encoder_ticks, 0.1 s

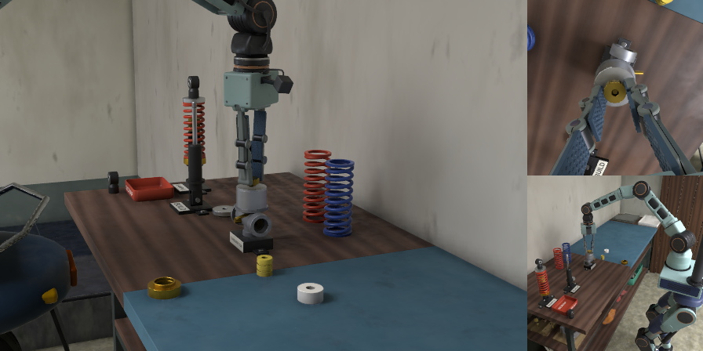R joints 18 47 29 76 -23 63 -112, 626 -1 144, 0 0 -100, -80 -59 0, 27. Torso joints 352. Base. Camera 173 -1177 441, 37 90 -24, 93 -37 1
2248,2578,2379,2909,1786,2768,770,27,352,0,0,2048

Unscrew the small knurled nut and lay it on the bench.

2286,2594,2446,2912,1730,2780,488,0,352,0,0,2048
